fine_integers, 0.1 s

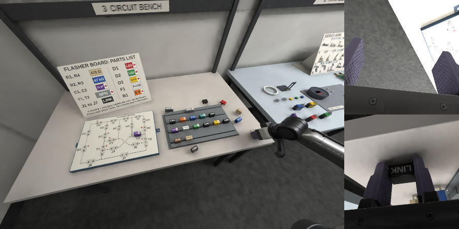R 303 -573 -1, 33 -7 -94, 22 98 0, 32. L 526 452 265, 0 0 -100, 64 -77 0, 94. Base. Head -25 52. Camera 228 -32 555, 56 -26 -79, -42 -91 0
30263,-57345,-57,3063,27796,-528,3189,52574,45236,26460,-29535,-10700,-63,9400,0,0,0,-4354,9055

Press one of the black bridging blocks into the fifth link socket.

30268,-57345,1432,3035,27810,-535,0,52559,45237,26435,-29535,-10701,-61,9400,-7,3,0,-4349,9057
